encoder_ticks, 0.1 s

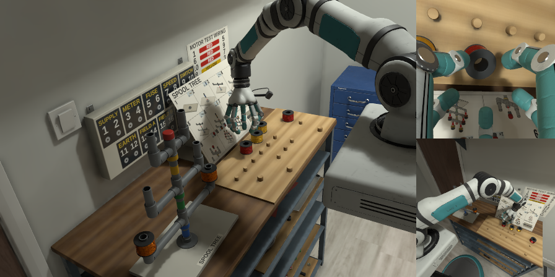R joints 31 68 61 9 68 -84, 605 -289 104, -16 27 -95, 67 73 9, 64, tips 0 -40 147, 38 -12 146, 23 32 147, -23 32 147, -38 -12 146. Torso joints 861. Base. Camera 12 757 767, 51 -70 -50, -84 -54 -10
2404,2819,2739,2151,2818,1091,64,0,-40,147,38,-12,146,23,32,147,-23,32,147,-38,-12,146,861,0,0,2048

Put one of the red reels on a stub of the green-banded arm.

2403,2830,2745,2152,2802,1089,64,0,-40,147,37,-12,146,23,31,147,-23,32,146,-38,-12,146,861,0,0,2048
